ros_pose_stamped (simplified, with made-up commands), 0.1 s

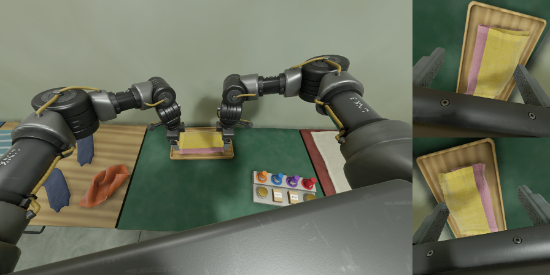R 525 -191 198, 14 -3 -99, -97 18 -14, 100. L 566 29 198, 13 -3 -99, 97 -18 14, 100. Base. Head -12 55. Camera 121 -15 808, 56 -12 -82, -21 -98 0
right_pose: {position: {x: 0.5254, y: -0.1907, z: 0.1985}, orientation: {x: -0.639, y: 0.766, z: -0.056, w: 0.044}}
right_gripper: {position: 0.1002}
left_pose: {position: {x: 0.5663, y: 0.0289, z: 0.1981}, orientation: {x: 0.768, y: 0.637, z: 0.044, w: 0.053}}
left_gripper: {position: 0.1003}
base: {forward: 0.0000, left: 0.0000, turn_left: 0.000}
head: {pan: -0.211, tilt: 0.959}

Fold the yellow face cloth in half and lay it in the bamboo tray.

finished: true
